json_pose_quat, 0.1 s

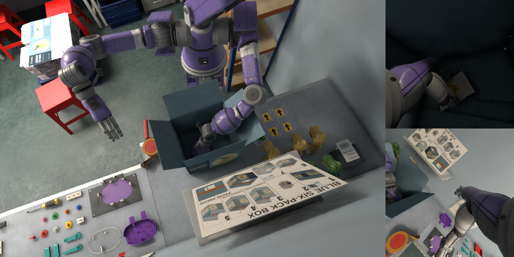R 468 -373 1315, 17 0 -99, 81 57 14, 96, tips 15 -36 106, 21 130 107, 4 130 109, -13 131 104. L 466 -37 835, -16 14 -98, -72 66 21, 52, tips 15 -14 125, 21 -79 125, 4 -82 126, -13 -76 122. Base. Camera 791 9 2097, -34 -7 -94, 1 100 -8
{"right": {"position": [0.468, -0.373, 1.315], "rotation": [0.076, 0.460, 0.884, 0.040], "gripper": 0.096, "thumb": [0.015, -0.036, 0.106], "index": [0.021, 0.130, 0.107], "middle": [0.004, 0.130, 0.109], "ring": [-0.013, 0.131, 0.104]}, "left": {"position": [0.466, -0.037, 0.835], "rotation": [0.043, 0.401, -0.910, -0.096], "gripper": 0.052, "thumb": [0.015, -0.014, 0.125], "index": [0.021, -0.079, 0.125], "middle": [0.004, -0.082, 0.126], "ring": [-0.013, -0.076, 0.122]}, "base": [0.000, 0.000, 0.000]}

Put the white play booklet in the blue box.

{"right": {"position": [0.468, -0.372, 1.315], "thumb": [0.015, -0.036, 0.107], "middle": [0.003, 0.130, 0.108]}, "left": {"position": [0.467, -0.038, 0.833], "rotation": [0.042, 0.401, -0.910, -0.095], "gripper": 0.037, "thumb": [0.016, -0.024, 0.124], "index": [0.021, -0.075, 0.125], "middle": [0.004, -0.077, 0.125], "ring": [-0.013, -0.077, 0.122]}}
